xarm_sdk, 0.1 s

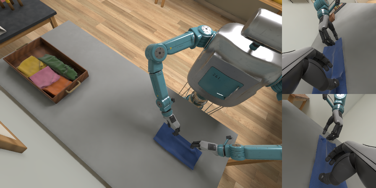R 465 -68 844, 8 21 -98, 35 91 22, 36, tips 15 21 124, 21 72 125, 4 72 125. L 470 112 851, 6 -17 -98, -37 91 -18, 36, tips 15 -21 125, 21 -72 126, 4 -72 125. Base. Camera 870 -166 1792, -45 -19 -87, -58 80 12
right.set_servo_cartesian([465.0, -68.1, 843.7, 167.2, -0.2, 159.0])
right.set_gripper_position(320)
right.move_thumb(15.2, 21.0, 124.3)
right.move_index(21.1, 72.0, 125.1)
right.move_middle(3.8, 72.2, 125.1)
left.set_servo_cartesian([470.3, 111.7, 851.4, -169.4, -0.3, -157.9])
left.set_gripper_position(317)
left.move_thumb(15.2, -21.3, 124.6)
left.move_index(20.7, -72.1, 125.5)
left.move_middle(4.4, -71.9, 125.4)
base.move(0.0, 0.0, 0.0)

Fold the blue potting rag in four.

right.set_servo_cartesian([465.1, -60.2, 839.7, 168.1, 0.2, 164.5])
right.move_thumb(15.3, 20.5, 124.3)
right.move_index(21.1, 71.9, 125.1)
right.move_middle(3.8, 71.9, 124.9)
left.set_servo_cartesian([473.8, 105.6, 841.5, -168.3, -0.1, -159.9])
left.set_gripper_position(320)
left.move_thumb(15.4, -21.0, 124.6)
left.move_index(20.7, -72.3, 125.6)
left.move_middle(4.4, -72.5, 125.6)
base.move(0.0, -0.3, 0.0)
